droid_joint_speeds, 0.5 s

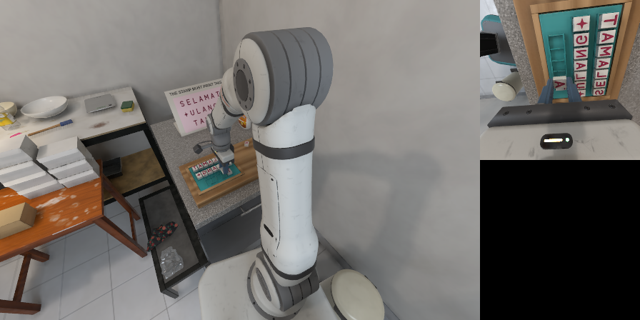R joints -7 15 121 0 44 -97, 481 50 88, 0 0 -100, 97 24 0, 25. Torso joints 474. Base. Head -17 46. Camera 1 126 637, 66 -20 -72, -29 -96 0

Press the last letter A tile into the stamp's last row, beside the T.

[-0.01, 0.01, 0.02, -0.01, -0.03, 0.00, 1.00, 0.000, 0.000, 0.000, 0.000, 0.00, 0.00]
